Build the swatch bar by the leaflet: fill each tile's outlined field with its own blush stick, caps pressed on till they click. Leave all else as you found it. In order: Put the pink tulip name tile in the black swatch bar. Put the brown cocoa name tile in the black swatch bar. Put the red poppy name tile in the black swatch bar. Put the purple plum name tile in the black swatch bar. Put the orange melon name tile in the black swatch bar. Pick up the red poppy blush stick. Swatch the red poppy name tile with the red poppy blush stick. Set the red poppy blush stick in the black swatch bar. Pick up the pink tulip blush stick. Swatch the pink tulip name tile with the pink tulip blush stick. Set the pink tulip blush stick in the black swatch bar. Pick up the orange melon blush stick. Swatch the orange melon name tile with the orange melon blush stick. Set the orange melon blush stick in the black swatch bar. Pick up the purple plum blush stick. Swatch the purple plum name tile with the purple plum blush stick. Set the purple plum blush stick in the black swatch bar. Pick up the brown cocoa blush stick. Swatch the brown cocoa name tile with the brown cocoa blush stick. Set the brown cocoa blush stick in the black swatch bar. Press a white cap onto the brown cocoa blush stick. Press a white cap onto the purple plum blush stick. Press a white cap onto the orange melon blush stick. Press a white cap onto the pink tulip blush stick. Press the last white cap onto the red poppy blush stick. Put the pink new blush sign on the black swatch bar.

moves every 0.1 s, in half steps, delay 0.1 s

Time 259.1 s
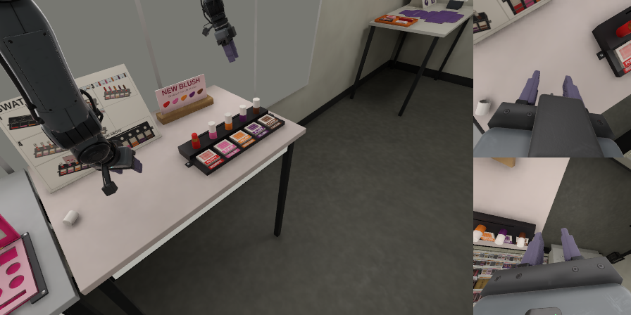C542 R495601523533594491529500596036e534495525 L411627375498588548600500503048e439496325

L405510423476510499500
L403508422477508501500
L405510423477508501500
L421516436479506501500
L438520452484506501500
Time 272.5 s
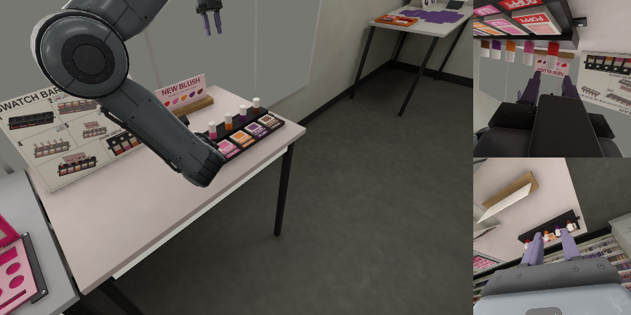C542 R472572513508594468598498521036e536479528 L461620405480549585403500477044e448522328

R447502480502570499500 L502488470463500490500
R446510482503570501500 L501488471466500491500
R446522482503570501500 L503488475469502492500
R447534484502572499500 L503490479474502493500
R446544482500572500500 L500490481480500494500
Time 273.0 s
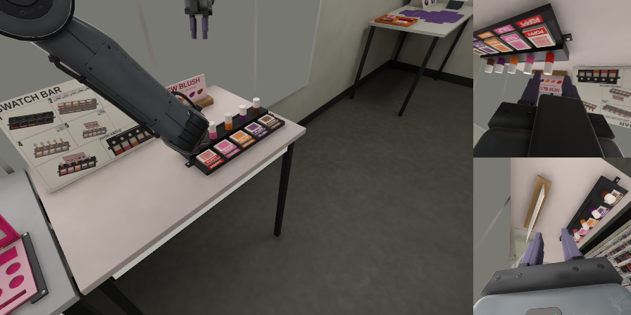C542 R458576509489595471592498460036e537489528 L462617398484572568403500477044e442504325

R449554483500570500500 L500492486485500495500
R451566486500566500500 L501496490489500498500
R465582489500542500500
R483594492502518499500
R492580491503506501500
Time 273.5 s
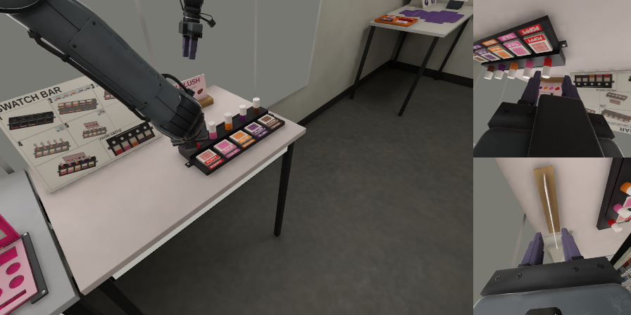C542 R447597506478595479563497423036e532505520 L462616396485578561403500477044e441500324

R492554491
R495526496
hold
hold
hold
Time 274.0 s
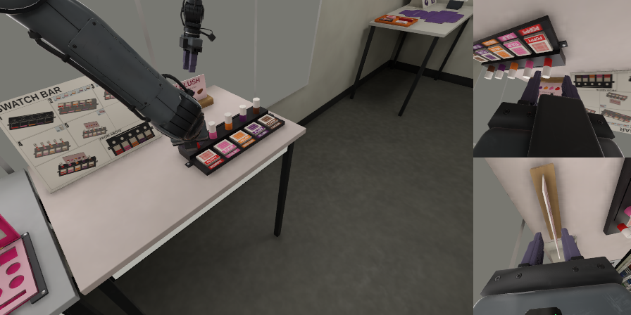C542 R446604505478595480563498422036e530509517 L462616396485578561403500477044e441500324

R498514497
R497530495501500502500
R495540492
R491544494501500502500
R490538492
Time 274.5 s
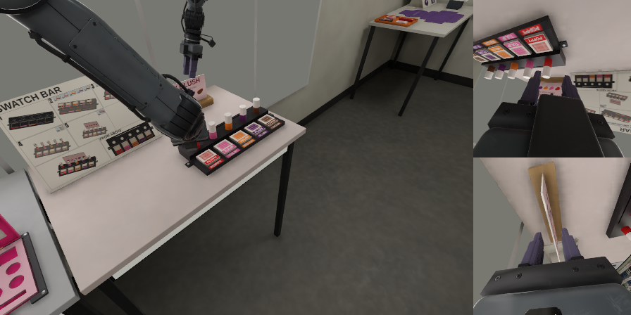C542 R445612503477595480563499422036e528514511 L462616396485578561403500477044e441500324

R493530493
R496516498
hold
hold
R500500500500500500464
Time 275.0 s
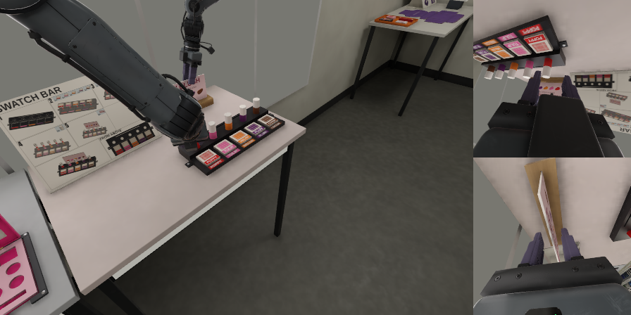C542 R444616502476595480563499422036e526516507 L462616396485578561403500477044e441500324

hold
hold
hold
hold
hold
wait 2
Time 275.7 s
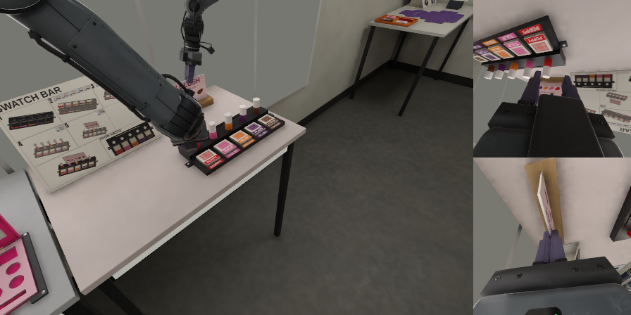C542 R444616502476595480563499422002e526516507 L462616396485577562403500477044e441500324

hold
hold
R500476500
R507452496
R528440477496498500500
R557440452493496500500
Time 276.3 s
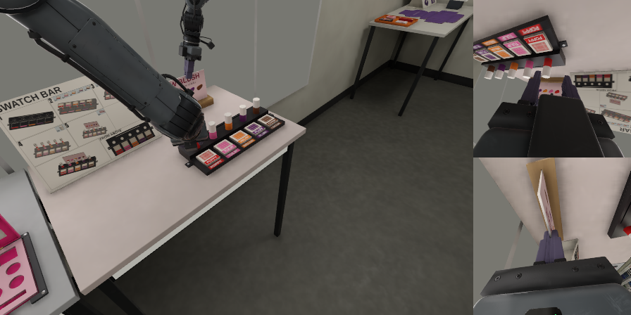C542 R446607500476595479563499423002e531512516 L461616396485577562403500477044e441500324

R578458433492496498500
R591476420489496498500
R599486413487494499500
R600490415487494499500
R595496418489496498500e551520524
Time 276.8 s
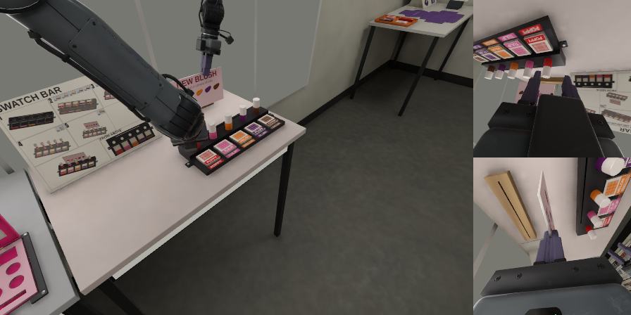C542 R471600478478593470566492426002e550517531 L462616396486578562403500477044e441500324

R586506426489496498500
R554524451
R525538479497498499500
R506526494
hold
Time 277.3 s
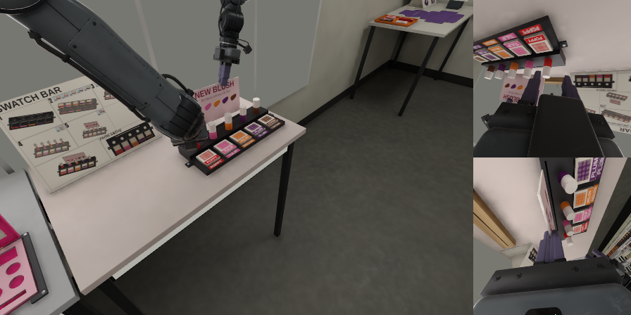C542 R484605467479591465568488428002e557522532 L462616396485578561403500477044e441500324

R500500500
hold
hold
R504504495
R508508490
R510510489
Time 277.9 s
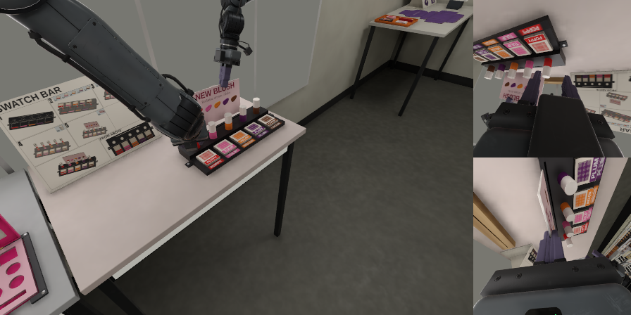C542 R485606466479591465568488428002e557523531 L462616396485577561403500477044e441500324

R509510492
R504510495
R502508499
R498504504
R494502506
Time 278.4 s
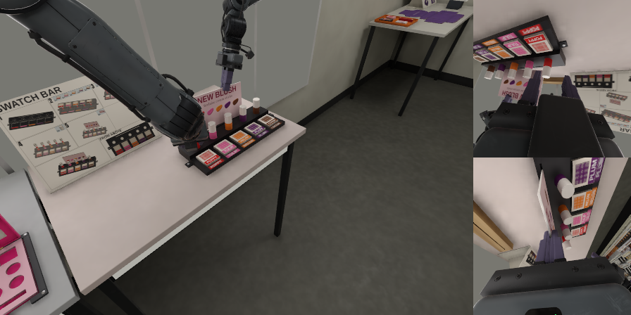C542 R486609465479591465568488428002e558524531 L462616396485578561403500477044e441500324

R499502503
R504502500502500503500
R511504495507498507500
R516506492511498510500
R516506492511500510500
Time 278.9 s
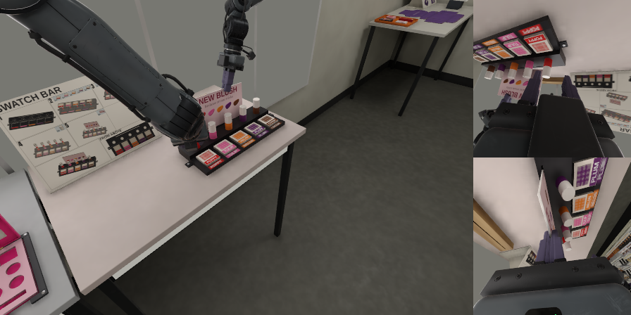C542 R488610464476592469569494428002e560525531 L462616396485578561403500477044e441500324

R515506493512500507500
R507506493510500501500
R497506492507500496500
R492508495506500494500
R494508494506500494500
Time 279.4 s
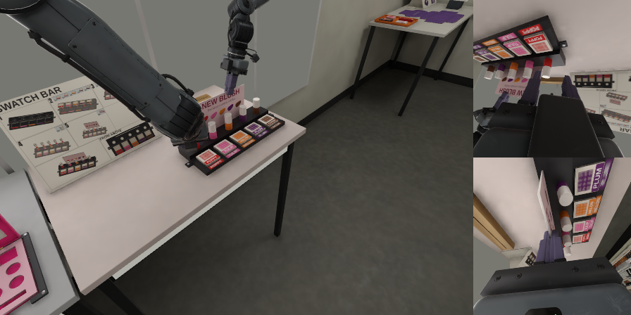C542 R488612462476595478569500427002e557526529 L462616396485578561403500477044e441500324

R495504496
R499500498502500499500
hold
hold
R497510499
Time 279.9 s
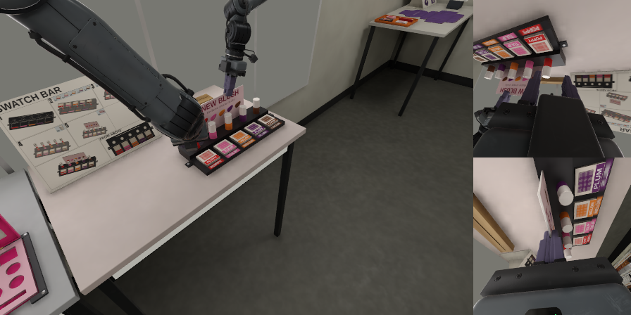C542 R488612462477595479569500427002e555526528 L462616396485577561403500477044e441500324

R496520498
R498514497
hold
hold
R502504499500500500534
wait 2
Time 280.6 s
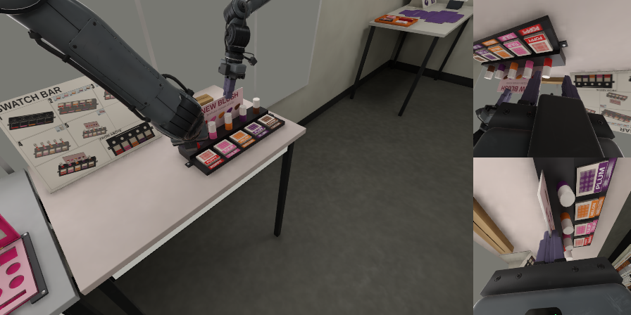C542 R488615461477595479569500427005e554528527 L462616396485577562403500477044e441500324

hold
R500502500
hold
hold
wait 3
R500482500e494486506
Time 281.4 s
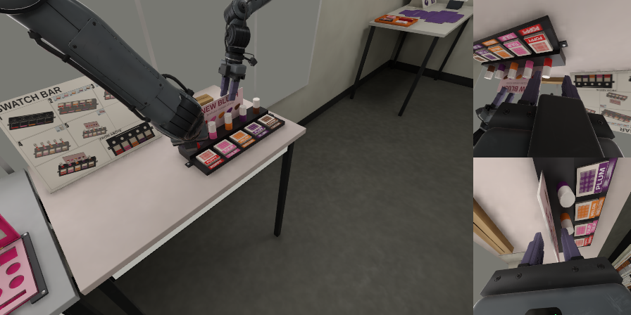C542 R488615461477595479569500427036e554528527 L462616396485577561403500477044e441500324

R500460500
R500440500
R500424500
R498416501
R498420501
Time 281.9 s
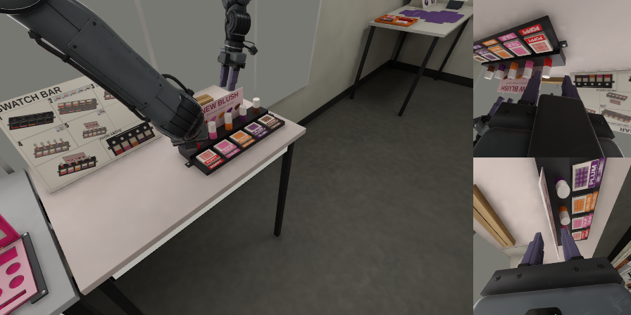C542 R488598462477595479569501427036e552520530 L462616396485577562403500477044e441500324

R500438500e488464510
R502458499e490472506
R500480500
hold
R499500498
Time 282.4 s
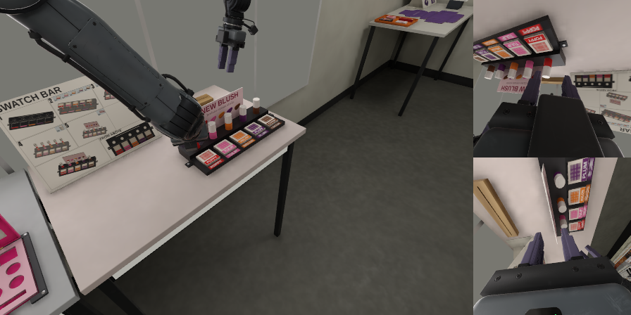C542 R488588462477595479569500427036e550514532 L462616396485577562403500477044e441500324

hold
R500500500
hold
hold
hold
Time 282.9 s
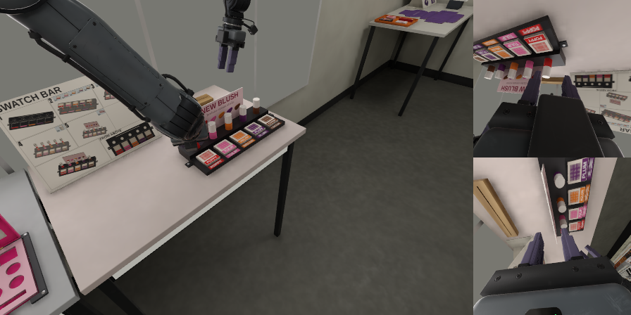C542 R488588461477595479569500427036e550514532 L462616396485577562403500477044e441500324

hold
hold
hold
hold
hold
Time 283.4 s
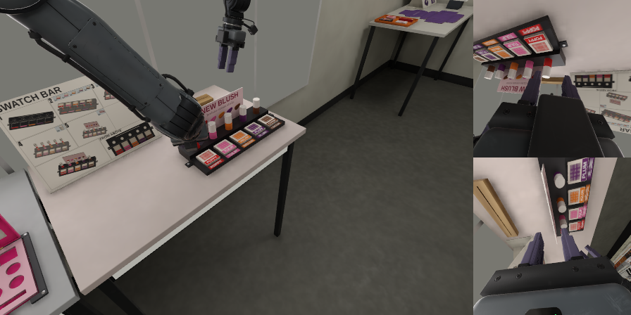C542 R488588461477595479569500427036e550514532 L462616396485577561403500477044e441500324

done
